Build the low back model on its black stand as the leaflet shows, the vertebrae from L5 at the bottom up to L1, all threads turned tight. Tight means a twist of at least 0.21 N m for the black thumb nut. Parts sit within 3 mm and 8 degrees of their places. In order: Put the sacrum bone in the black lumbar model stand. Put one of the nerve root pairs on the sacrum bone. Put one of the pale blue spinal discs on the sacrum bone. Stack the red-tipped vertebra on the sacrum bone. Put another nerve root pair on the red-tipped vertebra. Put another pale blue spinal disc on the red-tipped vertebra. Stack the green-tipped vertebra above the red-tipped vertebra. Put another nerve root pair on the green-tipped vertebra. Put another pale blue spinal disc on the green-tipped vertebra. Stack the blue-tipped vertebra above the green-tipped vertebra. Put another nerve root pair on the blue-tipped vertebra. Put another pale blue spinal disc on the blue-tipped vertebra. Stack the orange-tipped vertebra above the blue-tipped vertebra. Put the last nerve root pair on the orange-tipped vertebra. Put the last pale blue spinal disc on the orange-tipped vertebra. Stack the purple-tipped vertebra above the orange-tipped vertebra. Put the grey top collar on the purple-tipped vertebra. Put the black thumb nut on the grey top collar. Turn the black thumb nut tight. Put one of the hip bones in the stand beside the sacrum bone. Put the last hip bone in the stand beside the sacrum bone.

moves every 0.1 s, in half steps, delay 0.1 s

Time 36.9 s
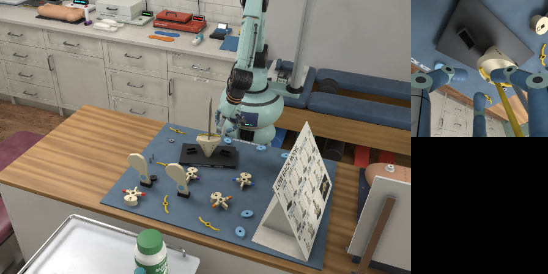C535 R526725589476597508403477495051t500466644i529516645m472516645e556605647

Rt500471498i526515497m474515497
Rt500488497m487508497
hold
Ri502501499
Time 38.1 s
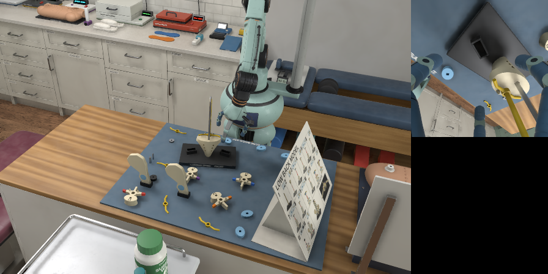C535 R534728589480598506403481483107t500436647i552530646m448530646e558605646

R552524506501478490500t500508500i490494500m510494500
R552524506501478490500t500508500i495497500m504497500
R551522510499476490500t500508500i496497500m504497500
R549522511499476492500t500508500i496498500m504498500
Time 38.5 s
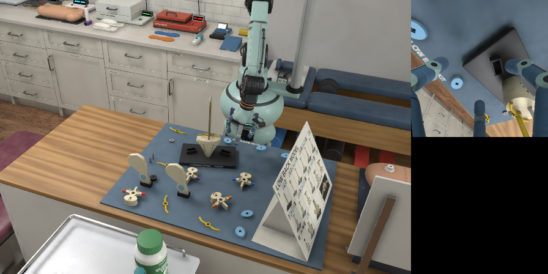C535 R545734590486599504406488467084t500445647i541524647m459524647e560606644

R551522512501476492500t500509500
R551522512501476490500t500501499i494497499m505497499
R551520514499476490500t500504500i499499500m501499500
R549520515499478492500t500503500i496498500m504498500
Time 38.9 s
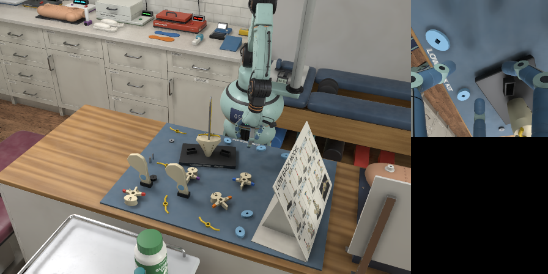C535 R556739593491600502413494450072t500454647i537521646m463522646e564606643

R548520519499478492500t500503500i502501500m499501500
R546520519499476492500
R540516518501478494500i502501500m498501500
R535514516500482496500
